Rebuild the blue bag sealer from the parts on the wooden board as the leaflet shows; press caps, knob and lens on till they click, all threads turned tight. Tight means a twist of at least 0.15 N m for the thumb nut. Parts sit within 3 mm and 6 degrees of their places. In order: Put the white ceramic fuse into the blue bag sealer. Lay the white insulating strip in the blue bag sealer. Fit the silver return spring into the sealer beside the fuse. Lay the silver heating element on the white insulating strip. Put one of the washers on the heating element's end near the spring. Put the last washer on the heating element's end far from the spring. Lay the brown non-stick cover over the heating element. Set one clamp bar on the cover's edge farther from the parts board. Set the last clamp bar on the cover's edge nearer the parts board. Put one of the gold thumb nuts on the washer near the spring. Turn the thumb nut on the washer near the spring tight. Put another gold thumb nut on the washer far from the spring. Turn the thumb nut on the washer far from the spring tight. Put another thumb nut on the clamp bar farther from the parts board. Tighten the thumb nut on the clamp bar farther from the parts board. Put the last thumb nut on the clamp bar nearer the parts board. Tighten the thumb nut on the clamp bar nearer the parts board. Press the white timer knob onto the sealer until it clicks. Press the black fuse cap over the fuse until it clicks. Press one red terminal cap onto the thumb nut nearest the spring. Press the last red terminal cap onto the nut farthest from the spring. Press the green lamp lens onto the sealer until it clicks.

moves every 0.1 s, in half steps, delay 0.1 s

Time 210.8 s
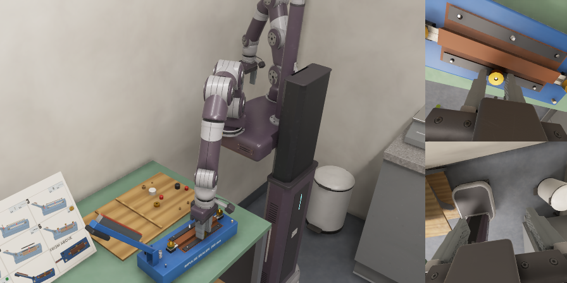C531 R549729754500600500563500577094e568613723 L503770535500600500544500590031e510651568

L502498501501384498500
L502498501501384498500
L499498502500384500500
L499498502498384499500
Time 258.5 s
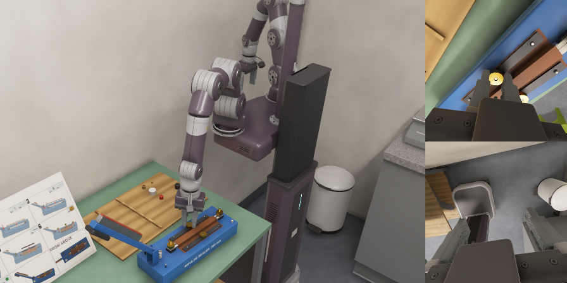C531 R549729754500600500563500577094e568613723 L491770546500600500599500485022e501649572

L502498501500448500500
L499498502498410499500
L499498502498390499500
L499496502500384500500
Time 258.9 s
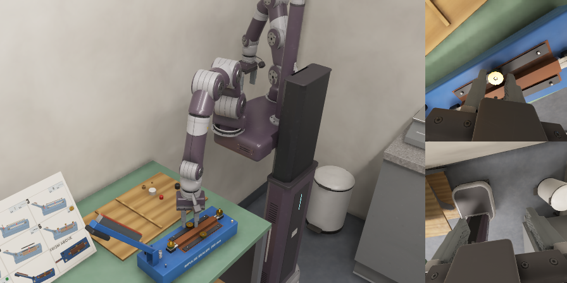C531 R549729754500600500563500577094e568613723 L491770546500600500598500520031e501648572

L501496502500384500500
L501498502500386500500
L501500502500386500500
L502500501501384498500
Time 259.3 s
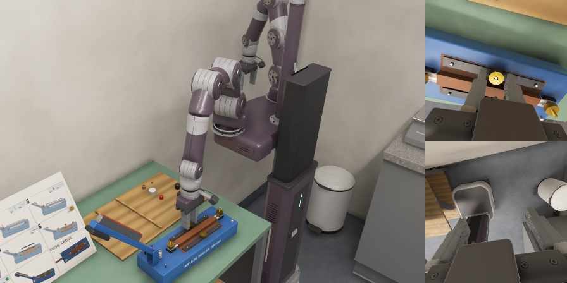C531 R549729754500600500563500577094e568613723 L491770546500600499551501586031e501648572

L500498500501386498500
L499498502500386500500
L499498502500386500500
L501498502500384500500
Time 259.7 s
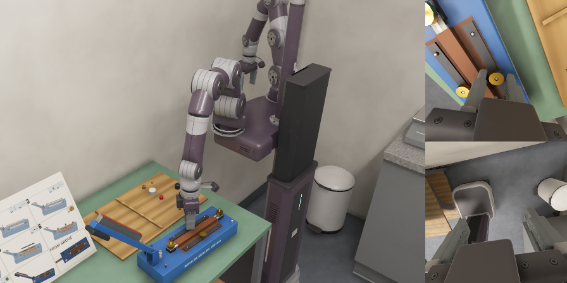C531 R549729754500600500563500577094e568613723 L491770546500600500471500596031e501648572

L502498501500384500500
L502498501500386500500
L500498500498384499500
L499498502498384499500
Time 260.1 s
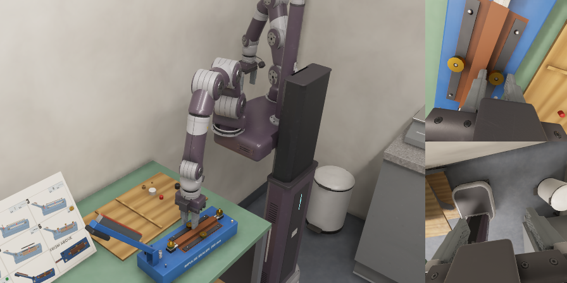C531 R549729754500600500563500577094e568613723 L491770546500600500409500542031e501648572

L499498502500386500500
L501498502500384500500
L502498501500386500500
L499500502500386500500
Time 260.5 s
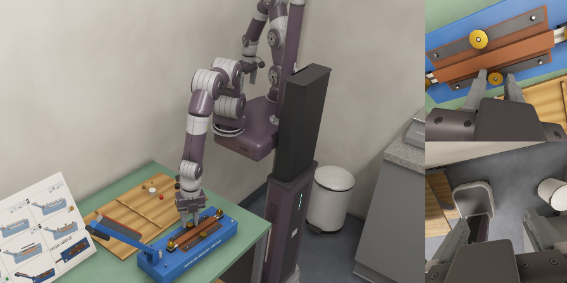C531 R549729754500600500563500577094e568613723 L491770546500600500412500452031e501648572

L499500502500384500500
L500498500500386500500
L502498501498384499500
L502500501498384499500
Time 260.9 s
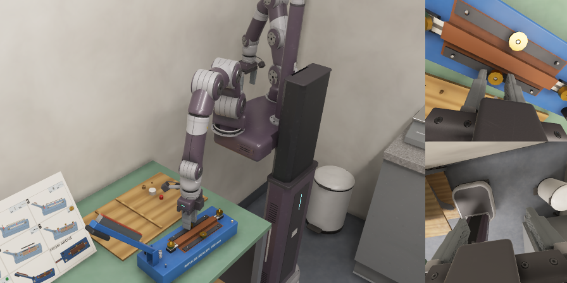C531 R549729754500600500563500577094e568613723 L491770546500600500477500403031e501648572

L501500502500386500500
L499500502500392500495
L499498502500426500500
L500498500500468500495
